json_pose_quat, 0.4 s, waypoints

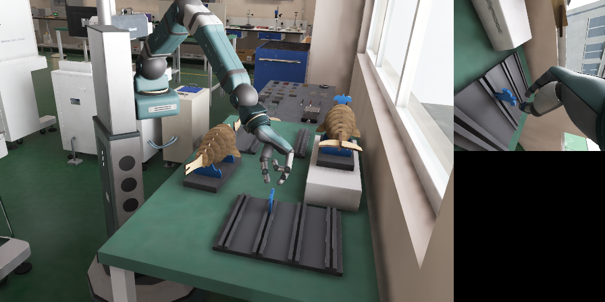R 127 -711 111, -41 -40 -82, 69 -72 0, 7, tips 15 31 124, 16 63 126, 7 43 75. Base. Camera -405 -1348 541, 48 78 -40, 86 -51 3
{"arm": {"position": [0.127, -0.711, 0.111], "rotation": [0.112, 0.884, 0.357, -0.279], "gripper": 0.007, "thumb": [0.015, 0.031, 0.124], "index": [0.016, 0.063, 0.126], "middle": [0.007, 0.043, 0.075]}, "base": [0.000, 0.000, 0.000]}

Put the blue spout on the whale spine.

{"arm": {"position": [0.127, -0.711, 0.060], "rotation": [0.117, 0.884, 0.356, -0.279], "thumb": [0.015, 0.030, 0.124], "middle": [0.006, 0.043, 0.074]}}
